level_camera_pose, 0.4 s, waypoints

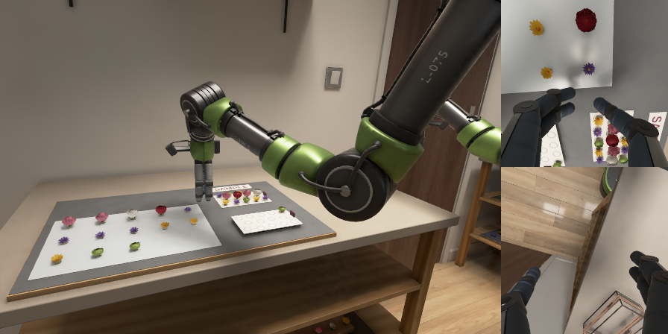R 556 214 953, 0 100 -1, -70 0 -71, 123, tips 0 -71 145, 12 70 146, -12 70 146. L -109 271 689, 1 100 -1, -22 1 97, 24, tips 0 21 145, 12 -21 147, -12 -20 146. Base. Camera 337, 1 28 96, 100 -4 0
R639553488500600499430500429123t500500500i500500500m500500500 L473568422501600499478501597024t500500500i500500500m500500500 B500500500

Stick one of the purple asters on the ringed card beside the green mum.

R639553488500600499430500429124i500501500m500501500 L469568423500600500474500597025m500501500
